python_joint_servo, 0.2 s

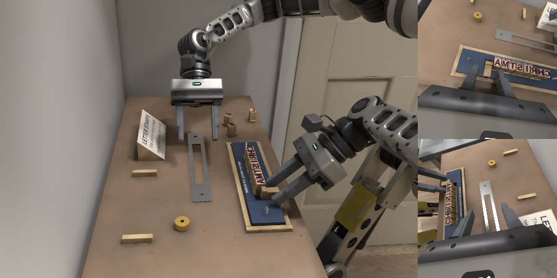R joints 36 75 -49 103 -68 51 -58, 439 -272 71, 28 64 -71, 92 -40 0, 60. L joints 76 5 -112 115 -159 81 101, 368 -87 32, 65 -29 -71, -41 -91 0, 40. Torso joints 385. Base. Camera 751 329 468, -42 -75 -51, -88 48 2
right.servo_j([0.621, 1.309, -0.861, 1.797, -1.180, 0.885, -1.017])
right.gripper.move(0.060)
left.servo_j([1.319, 0.092, -1.954, 2.010, -2.778, 1.417, 1.764])
left.gripper.move(0.040)
torso.move(0.385)
base.move(0.000, 0.000, 0.000)

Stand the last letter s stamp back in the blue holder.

left.servo_j([1.317, 0.091, -1.956, 2.008, -2.781, 1.416, 1.764])
left.gripper.move(0.012)
